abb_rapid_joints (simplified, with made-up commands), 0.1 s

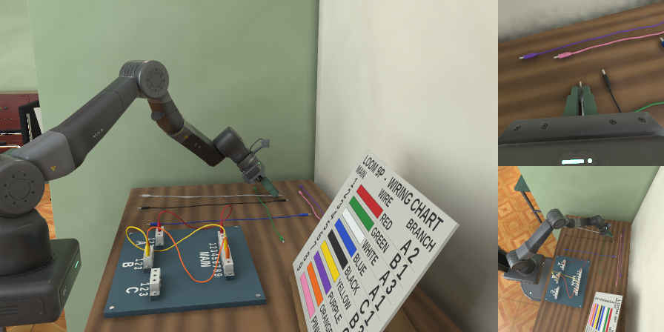R joints -42 69 57 -54 41 -88, 732 397 16, 64 -13 -76, -21 -98 0, 7. Torso joints 398. Base. Camera 428 -1018 479, 15 96 -25, 99 -16 -1
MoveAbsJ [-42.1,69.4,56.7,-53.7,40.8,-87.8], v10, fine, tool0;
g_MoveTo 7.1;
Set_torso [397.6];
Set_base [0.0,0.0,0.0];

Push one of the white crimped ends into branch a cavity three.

MoveAbsJ [-42.1,69.4,56.7,-53.8,40.8,-87.8], v20, fine, tool0;
g_MoveTo 0.4;
Set_base [-0.1,0.2,0.0];
